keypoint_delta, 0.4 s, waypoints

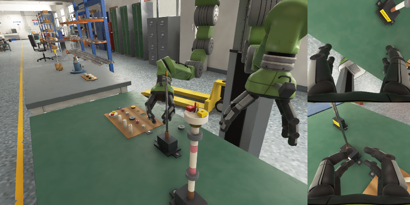R 6 316 566, -16 56 -82, -98 0 19, 24, tips 18 -20 146, 18 20 147, -18 20 146, -18 -20 146. L 241 248 367, -13 99 -7, -96 -11 28, 126, tips 18 74 147, 18 -74 147, -18 -74 147, -18 74 147. Base. Camera 404, -2 41 91, 100 4 0

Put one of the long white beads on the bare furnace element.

R358506532568496511567497481m500500500r500500500 L499500500501501499501500499 B500500500
